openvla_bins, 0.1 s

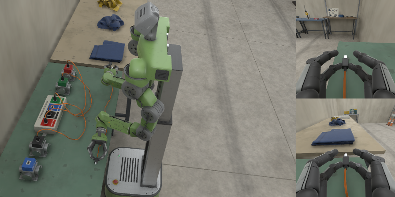R -292 -246 2311, 2 -42 91, 99 13 4, 36, tips 18 -26 147, 18 26 146, -18 14 144, -18 -14 144. L -301 346 1675, -8 87 -49, -99 -12 -6, 36, tips 18 26 146, 18 -26 147, -18 -15 144, -18 14 144. Base. Camera 1502, 12 -73 -68

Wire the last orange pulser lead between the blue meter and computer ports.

127 128 127 128 128 128 72 128 128 128 128 128 128 128 128 128 128 128 128 128 128 128 128 128 128 74 128 128 128 128 128 128 128 128 128 128 128 128 128 128 128
